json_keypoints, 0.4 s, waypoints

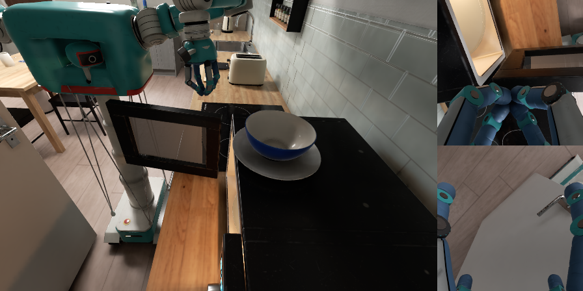R 326 -600 1381, 0 0 -100, 0 100 0, 126, tips 0 -73 123, 72 0 123, 0 72 123, -72 0 123. L 367 484 1280, 11 13 -99, 49 -87 -6, 5, tips 0 10 120, 7 0 120, 0 -8 120, -7 0 120. Camera 871 514 1510, -77 2 -64, -1 100 4
{"right": {"points": [325.8, -600.0, 1500.6, 325.5, -673.1, 1380.6, 325.7, -527.0, 1380.5], "thumb": [0.0, -72.5, 123.2], "index": [72.4, 0.0, 123.3], "middle": [0.0, 72.4, 123.3], "ring": [-72.4, 0.0, 123.3]}, "left": {"points": [354.4, 467.8, 1398.7, 373.5, 472.9, 1279.7, 361.4, 494.5, 1281.2], "thumb": [0.0, 9.8, 120.2], "index": [6.8, 0.0, 119.7], "middle": [0.0, -8.5, 119.7], "ring": [-6.8, 0.0, 119.9]}}

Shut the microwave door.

{"right": {"points": [325.4, -600.1, 1500.6, 325.3, -673.2, 1380.6, 325.5, -527.1, 1380.6]}, "left": {"points": [296.7, 437.7, 1358.3, 300.2, 422.0, 1238.6, 285.1, 445.2, 1238.3], "thumb": [0.0, 10.7, 121.4], "index": [6.5, 0.0, 120.5], "middle": [0.0, -8.6, 120.7], "ring": [-6.4, 0.0, 120.7]}}
